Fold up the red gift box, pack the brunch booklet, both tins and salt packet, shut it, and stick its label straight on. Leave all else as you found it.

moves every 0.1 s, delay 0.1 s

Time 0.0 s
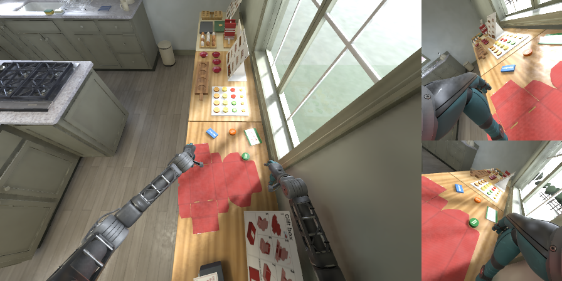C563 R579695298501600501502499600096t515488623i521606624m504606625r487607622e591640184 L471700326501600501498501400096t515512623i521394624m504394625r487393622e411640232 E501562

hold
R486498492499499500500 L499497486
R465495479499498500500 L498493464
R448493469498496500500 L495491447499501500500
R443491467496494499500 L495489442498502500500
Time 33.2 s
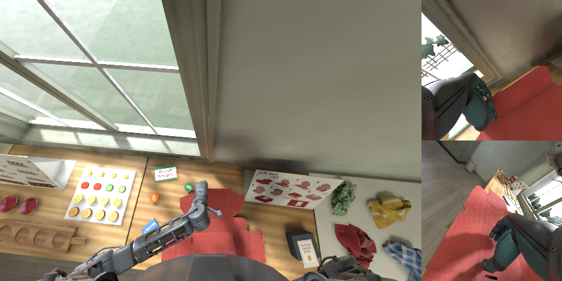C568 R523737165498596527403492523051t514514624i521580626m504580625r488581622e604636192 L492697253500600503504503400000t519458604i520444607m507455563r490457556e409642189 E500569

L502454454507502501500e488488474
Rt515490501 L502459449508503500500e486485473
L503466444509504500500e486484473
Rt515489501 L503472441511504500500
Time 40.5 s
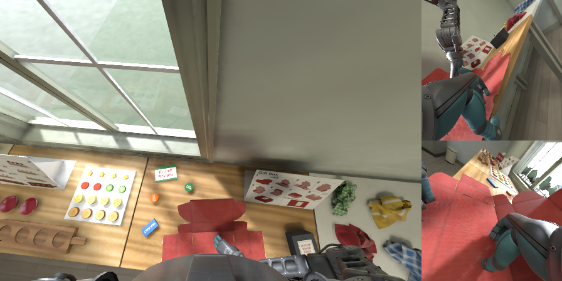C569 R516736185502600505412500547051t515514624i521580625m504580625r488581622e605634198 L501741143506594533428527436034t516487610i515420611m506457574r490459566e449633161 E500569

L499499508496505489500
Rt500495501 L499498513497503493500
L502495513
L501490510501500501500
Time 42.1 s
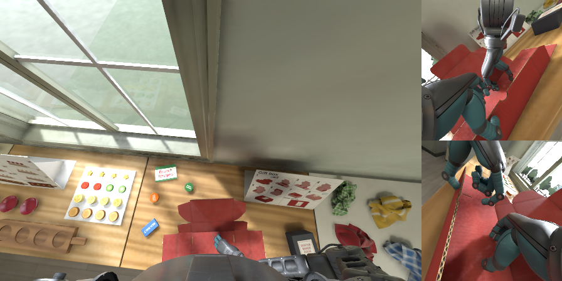C568 R519737186503600505411500546051t515514624i521580625m504580625r488581622e607635199 L497725168503599516462516409033t516486609i515420611m506457574r490459566e413634166 E500569

L493510529501491500500
L496513525501495500500
L499506510500499500500
L502493490500503501500
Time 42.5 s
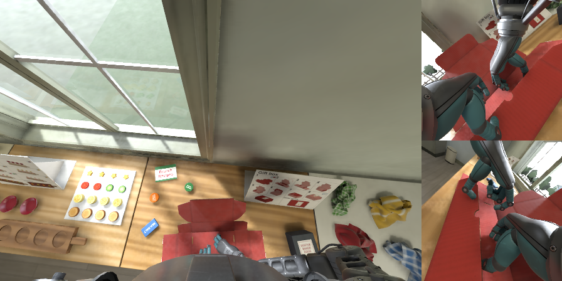C568 R519737186502600505411500546052t515513624i521580625m504580625r488581622e607635199 L495728178503599516473516405033t515487609i515420611m506457574r490459566e413635168 E500569

L505488477501507501500
Ri500499501 L508489471500511501500t499499500
Rt499495501 L508491471500515501500
L506492472501516502500t501500501
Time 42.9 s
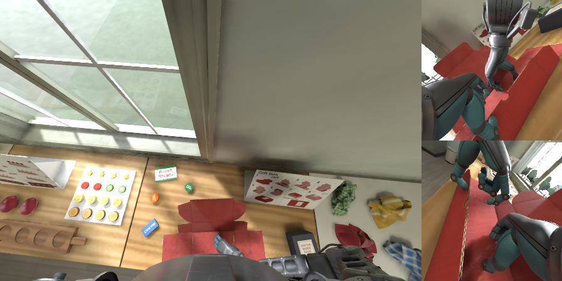C569 R516736185502600505412500547052t515513624i521580625m504580625r488581622e605634198 L495723168503599516460516410032t512485608i515420611m506457574r490459566e410632165 E500569

L497490473502515502500t501501501
R508513502 L486486474502512501500t502501501
L485488481502508500500
L493494491
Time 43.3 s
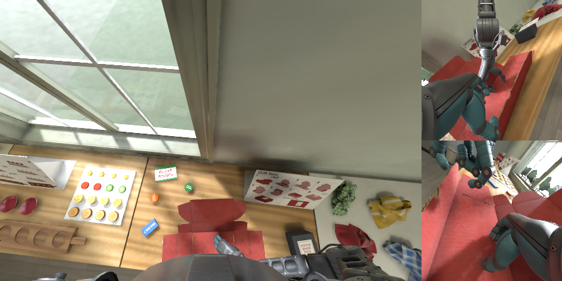C569 R516736185502600505412500547051t515513624i521580626m504580625r488581622e605634198 L492718156504598518443517420033t514486609i515420611m506457574r490459566e405630165 E500569

Ri501500500
hold
hold
hold
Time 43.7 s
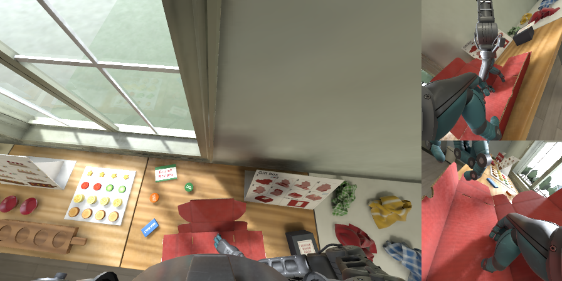C569 R516736185502600505412500547052t515513624i521580625m504580625r488581622e605634198 L491717155505598519442518421033t515486610i515420611m506457574r490459566e404629164 E500569

hold
L501501501
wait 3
R505509501
R503506502 L500500501
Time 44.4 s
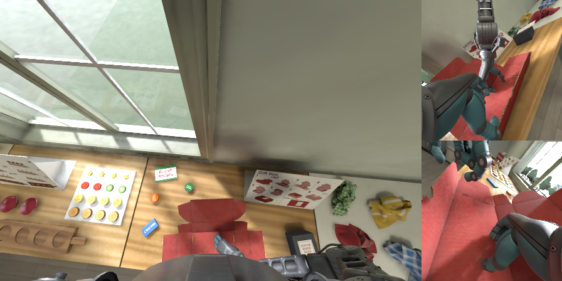C569 R516736185502600505412500547052t515513625i521580625m504580625r488581622e605634198 L491717155505598519442518421033t515486610i515420611m506457574r490459566e404629165 E500569

R502505509502501499500i500500501 L499500509500501500500
R501505518i500501500 L497500519e491502512
R501505525501501499500 L496500524500502500500
R501505527501502499500t499497500i499503500 L497501525
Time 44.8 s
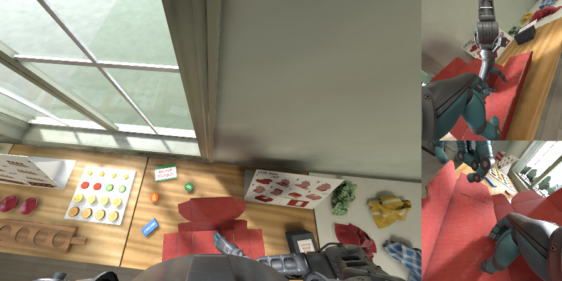C568 R518737190503600505412500547056t516508625i522577625m504580625r488581622e607635200 L493718161505598519441518421033t515486610i515420611m506457574r490459566e404630167 E500569

R500505525t500508499i499499500m500498499 L497501523500502500500
R501505523501502499500t500518498i499495499m500496499e498501511 L497501521
R502505514501501499500t501528496i499489498m500493498 L498500510
R503506501i499491499m500495500 L500500496
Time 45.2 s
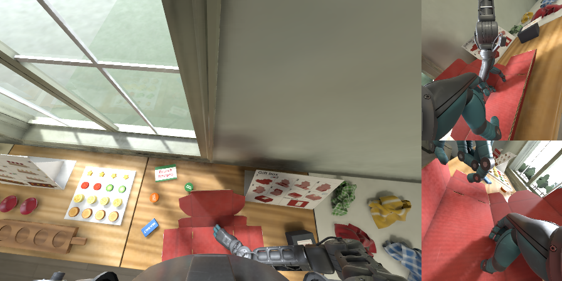C568 R518738199503600505413500549047t516514624i521575625m504577624r488580622e608635204 L492718170505598519439518423033t515486610i515420611m506457574r490459566e400631172 E500569

R504509496t501513498i500498500m500499500 L501500492
R505511498t500499501i500504501m500503501
R507511498t499480503i501514502m500507501
Rt499476503i501516502m500508501
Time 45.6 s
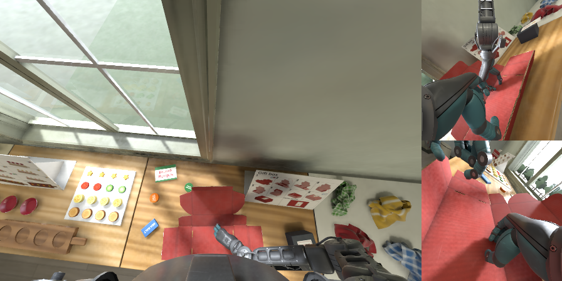C569 R515737198502600506413499550025t516532621i520569623m504575624r488580622e605634202 L489717168506598519439518423033t515486610i515420611m506457574r490459566e398629171 E500569

Rt498472503i502518503m500508502
Rt499470502i502519502
Rt499471502i502518502m500504501
Rt500473500i501517501
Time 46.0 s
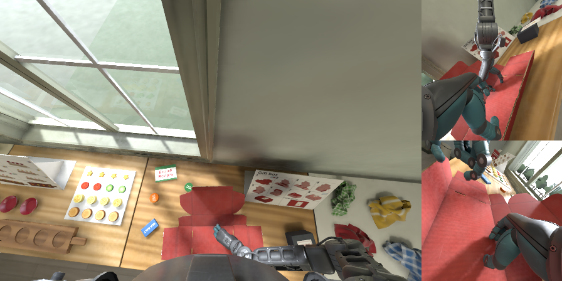C569 R515737197502600506413499550044t515520623i521577625m504581626r488581622e605634202 L489717168506598519439518423033t515486610i515420611m506457574r490459566e398629171 E500569

Rt500476499i501514500 L499500499
Rt501479499m500498500
hold
Rt501510501m500494499
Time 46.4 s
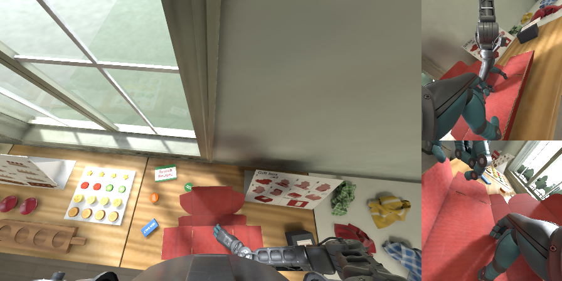C568 R518738198501600506413498549074t515495623i521584625m504586626r488581622e608635204 L492718168506598519439518423033t515486610i515420611m506457574r490459566e400630171 E500569

Rt500515501i501508500m500493499
Rt501519501i501508501
Rt501519500i501504501m500499500 L487497499503495498500t501504508i500492512
Rt501520500i501502501m500501501 L467494497507487495500t501509514i500493514
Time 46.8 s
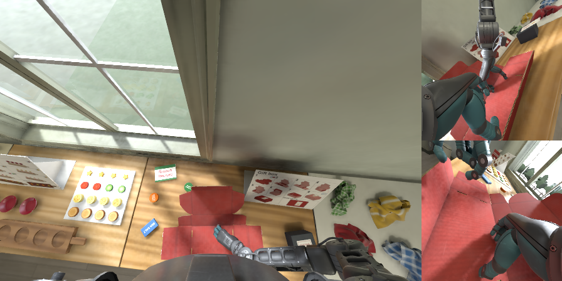C568 R519738197502600505413499549066t514501624i521587625m504579625r488581622e608635204 L492718168506598519440519422033t515486610i515420611m506457574r490459566e400630171 E500569

Rt501520500i501500501 L452492495509482492500t499508512
Rt502520499i501498501m500501500 L448491496510480491500t501505506i500497504
Rt502520499i501497501 L453495496509482492500t502502502
Rt502518499i501497501 L463503496508485494500t502502501
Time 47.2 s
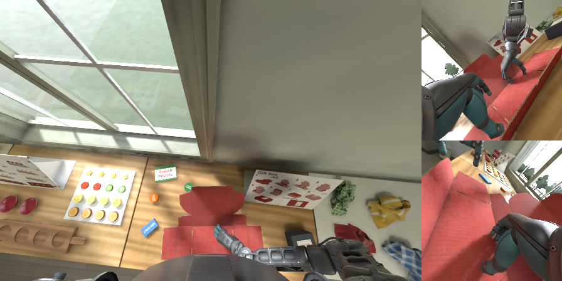C569 R516736196502600505413499550058t514510624i521586626m504580625r488581622e606633202 L470714166511594533465535413047t516496624i515410625m506457574r490459566e393625169 E500569

Rt502516499i501496500 L475513499506489496500
Ri501496500 L489524502t498501500
Ri501495500 L497523510
R503513503t502509499i501494500 L500512519
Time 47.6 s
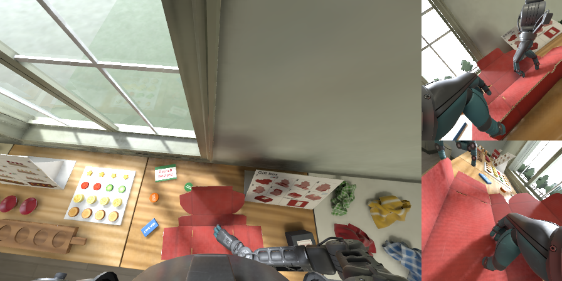C568 R519738198502600505413499549049t515518624i521585626m504580625r488581622e608635204 L465722167511590541478543412049t516497625i515409626m506457574r490459566e400628167 E500569

Rt502506500i501494500 L502500524
Rt502504500i501493500 L506494526
Rt502503500 L510491525t500498500
Rt502502500i501492499 L514491522499500500500
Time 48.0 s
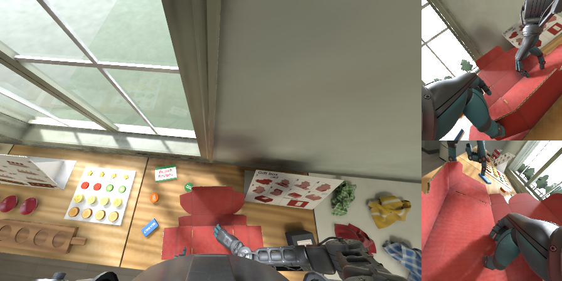C569 R516737197502600505413499550048t515519624i521583625m504580625r488581622e606634202 L464720176510591541477542412052t514500624i515409626m506457574r490459566e395627170 E500569

Rt502502501i501492500 L518492519498500501500t501496500
Rt502501501i500492500 L523493516496500501500
Rt502501501i500492500 L527496511494500501500t502496500
Rt501500501i500492500 L528500506493500501500t502496500
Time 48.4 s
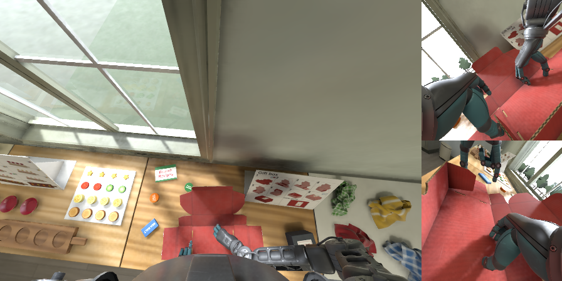C569 R515737197503600505413500550049t515517624i521582625m504580625r488581622e605634203 L472717184509593536477538410050t514498624i515409626m506457574r490459566e394628172 E500569

Ri500492500 L527503501492500502500e513508499
Rt501499501 L525505496492500502500
L514498498494500501500
Rt502499501 L496483505t502500501
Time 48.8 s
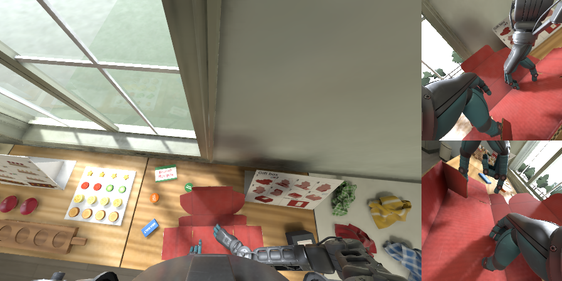C569 R515736197503600505413500550049t515516624i521581625m504580625r488581622e605634203 L483719183507596526476527407047t515495624i515409626m506457574r490459566e399630171 E500569

Rt501497501i500492500 L480476512498500499500t502501501
L474479516497501497500
Rt502497500 L469490521494502494500t500502500
Rt502497500 L462503527489502491500t499501500
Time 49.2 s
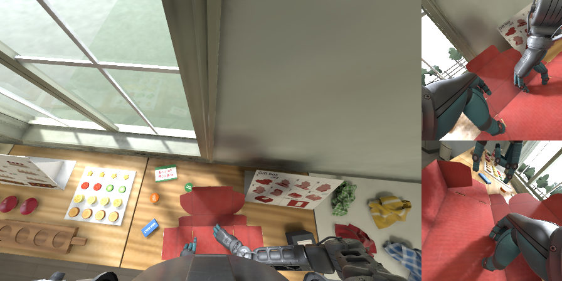C569 R515736197503600505413500550049t515516625i521580626m504580625r488581622e605634203 L475710189510597521476523406048t517496625i515409626m506457574r490459566e389625174 E500569

Rt502496500i500493499 L457511531486502488500
L456514532485503487500
Ri500494499 L456514531485504487500
Rt502496501 L458515532486503487500
